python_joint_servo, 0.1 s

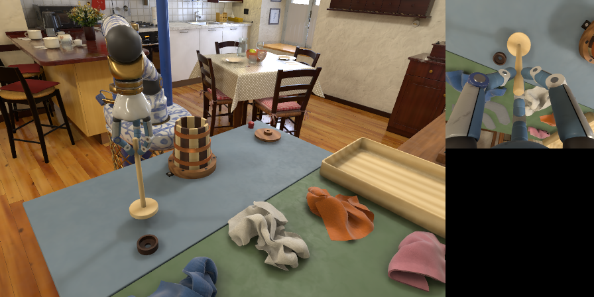R joints 47 45 38 51 -26 90 -106, 557 -293 239, 0 0 -100, 4 100 0, 9, tips 0 -15 146, 10 5 147, -10 5 147. Torso joints 483. Base. Camera 1168 -542 598, -65 58 -49, 64 76 4
arm.servo_j([0.820, 0.792, 0.658, 0.898, -0.451, 1.566, -1.855])
arm.gripper.move(0.009)
arm.move_thumb(0.000, -0.015, 0.146)
arm.move_index(0.010, 0.005, 0.147)
arm.move_middle(-0.010, 0.005, 0.147)
torso.move(0.483)
base.move(0.000, 0.000, 0.000)

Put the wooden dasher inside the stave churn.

arm.servo_j([0.831, 0.679, 0.680, 0.975, -0.407, 1.604, -1.818])
arm.gripper.move(0.000)
arm.move_thumb(0.000, -0.009, 0.144)
arm.move_index(-0.006, 0.000, 0.138)
arm.move_middle(0.005, 0.000, 0.138)
